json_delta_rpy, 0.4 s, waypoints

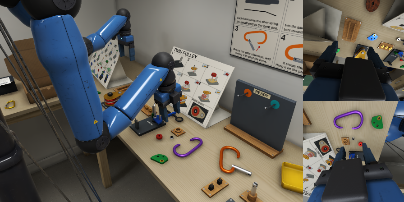R 439 -175 160, 19 3 -98, -98 0 -19, 54. L 613 380 216, 0 0 -100, 0 -100 0, 94. Base. Camera -83 -731 652, 53 69 -49, 78 -63 -4

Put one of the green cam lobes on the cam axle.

{"right": {"position": {"x": -77.2, "y": -30.1, "z": -72.5}, "rotation": {"roll": -2.0, "pitch": 10.3, "yaw": 14.1}}, "left": {"position": {"x": 0.6, "y": 0.1, "z": -0.4}}, "base": {"forward": 0.1, "left": 0.2, "turn_left": 0.0}}
